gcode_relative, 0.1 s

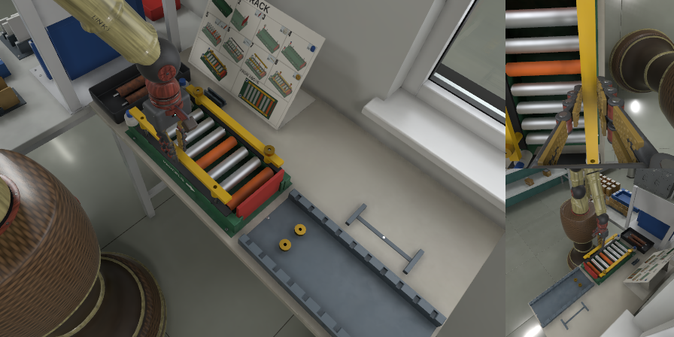R 422 -184 936, -1 -1 -100, -98 18 0, 21. Camera 58 -618 1694, 48 27 -84, 57 -82 6

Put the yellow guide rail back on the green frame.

G91 G1 X0.0 Y0.0 Z0.0 A0.0 B0.0 C0.0 S10.2
